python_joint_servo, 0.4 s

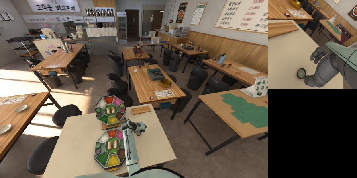R joints -50 2 101 -36 -93 72, 451 266 893, 0 0 -100, 89 -45 0, 58, tips 20 18 149, 31 95 150, 8 95 150, -14 49 80. Torso joints 773. Base. Head 38 40. Camera 97 52 1764, 60 47 -64, 61 -79 0
arm.servo_j([-0.876, 0.040, 1.757, -0.625, -1.617, 1.258])
arm.gripper.move(0.058)
arm.move_thumb(0.020, 0.018, 0.149)
arm.move_index(0.031, 0.095, 0.150)
arm.move_middle(0.008, 0.095, 0.150)
arm.move_ring(-0.014, 0.049, 0.080)
torso.move(0.773)
base.move(0.000, 0.000, 0.000)
head.move(0.662, 0.698)

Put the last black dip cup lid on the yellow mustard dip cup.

arm.servo_j([-0.885, 0.043, 1.657, -0.632, -1.552, 1.316])
arm.move_ring(-0.014, 0.049, 0.079)
